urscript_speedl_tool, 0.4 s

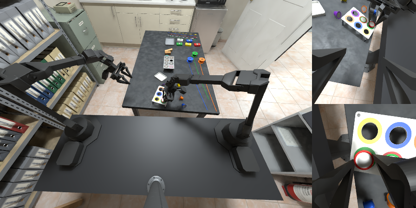R 60 621 436, -24 97 -3, -6 1 100, 36. L -173 485 493, 65 75 -15, -3 -18 -98, 66. Camera 692, 0 84 54, 100 0 0

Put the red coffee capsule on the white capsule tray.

speedl(in_tool([0.023, 0.059, -0.101, -0.07, 0.05, 0.11]), a=5) # right
rq_move(132) # right
speedl(in_tool([0.000, 0.000, 0.000, 0.00, 0.00, 0.00]), a=5) # left
rq_move(0) # left
